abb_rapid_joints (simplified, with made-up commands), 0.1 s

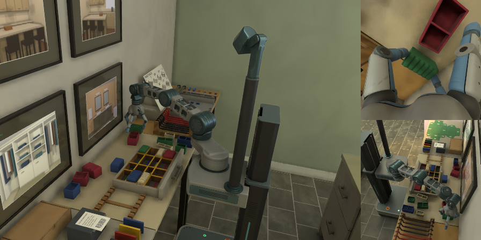R joints 50 -25 67 35 0 78 -21, 657 -363 854, 0 0 -100, 100 -7 0, 87, tips 0 -53 157, 119 0 143, 0 53 157, -115 0 145. Torso joints 561. Base. Camera -83 1344 1749, 22 -88 -41, -96 -28 7
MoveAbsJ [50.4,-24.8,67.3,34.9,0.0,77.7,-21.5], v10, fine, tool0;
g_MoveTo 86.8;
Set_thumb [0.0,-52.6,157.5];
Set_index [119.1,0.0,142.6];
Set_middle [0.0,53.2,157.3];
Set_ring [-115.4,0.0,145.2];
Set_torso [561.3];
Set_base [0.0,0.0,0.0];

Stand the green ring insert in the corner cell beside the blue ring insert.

MoveAbsJ [56.5,-34.2,58.4,43.6,0.1,77.8,-19.2], v400, fine, tool0;
g_MoveTo 71.8;
Set_thumb [0.0,-50.8,157.3];
Set_index [119.8,0.0,142.3];
Set_middle [0.0,49.6,156.7];
Set_ring [-115.5,0.0,145.1];
